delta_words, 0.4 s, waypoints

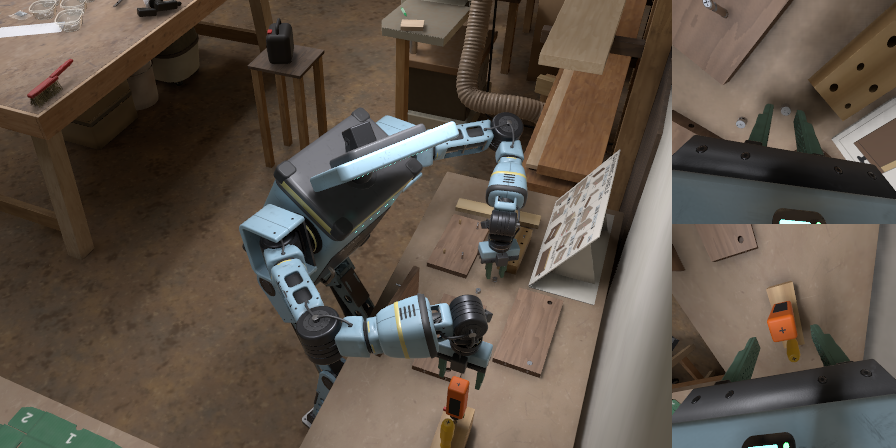R 215 1274 859, 0 100 -1, 90 0 -43, 72. L 407 1500 1377, 0 100 0, 100 0 10, 30. Base. Camera 2312, -3 68 73, 100 5 0

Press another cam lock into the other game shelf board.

R right 0 tipaway 0 L right 4 down 16 near 2 tipaway 0 B500500500
